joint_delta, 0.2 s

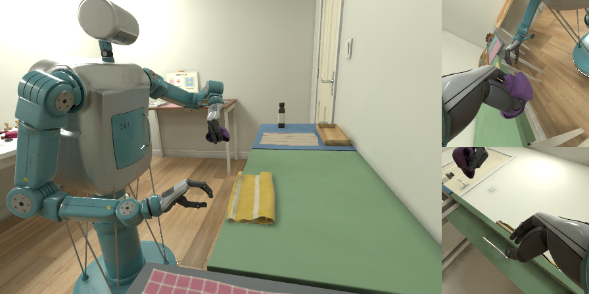R joints -12 9 -9 109 -49 21 53, 457 -115 749, 76 41 -51, 44 25 86, 22, tips 15 28 124, 21 65 126, 4 66 125. L joints 46 59 -33 129 84 -71 -40, 430 190 864, 24 0 -97, -3 100 -1, 20, tips 18 -37 123, 21 -94 128, 4 -50 127. Torso joints 203. Base. Camera 685 -750 1132, -24 92 -30, 97 24 -6

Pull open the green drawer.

R548400552337588694346499t500500500 L499499499499499501499485t498497499i500497499m500506497 B500500500
